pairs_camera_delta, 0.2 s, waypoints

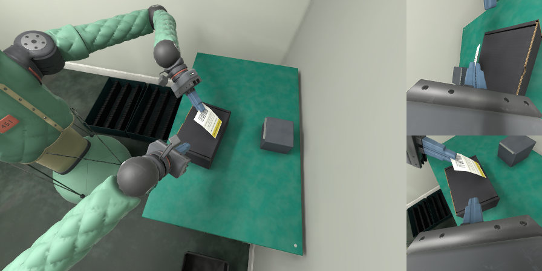R -56 37 603, 42 -26 87, 83 50 -25, 0. L -9 -93 658, 53 84 15, -54 19 82, 0. Base. Camera 733, 1 -47 -88

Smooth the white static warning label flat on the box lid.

R: position x=+30 y=-24 z=+27 rotation rx=+0.0 ry=-2.0 rz=-3.5 | L: position x=-11 y=+10 z=+21 rotation rx=+0.0 ry=-0.2 rz=+0.5 grip=+1 | base forward=+0 left=+0 turn_left=+0.0
